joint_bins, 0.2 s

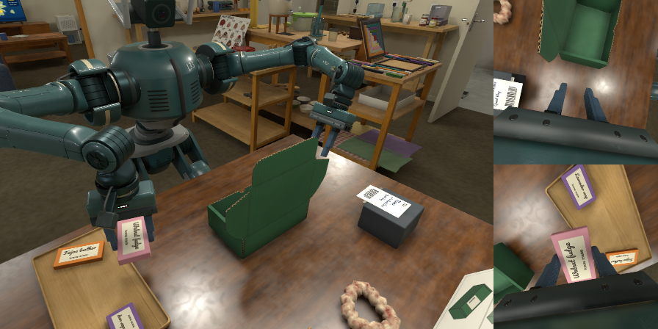R joints 114 59 -114 98 -78 86 -122, 462 -322 869, -2 0 -100, -37 -93 1, 57. L joints 108 46 -105 81 -56 75 -61, 533 197 912, 1 -43 -90, -100 3 -2, 34. Torso joints 257. Base. Camera 910 -438 1314, -61 58 -54, 68 73 2

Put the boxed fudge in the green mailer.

122 102 136 125 132 126 137 101 128 128 128 128 128 128 128 78 128 128 128 128
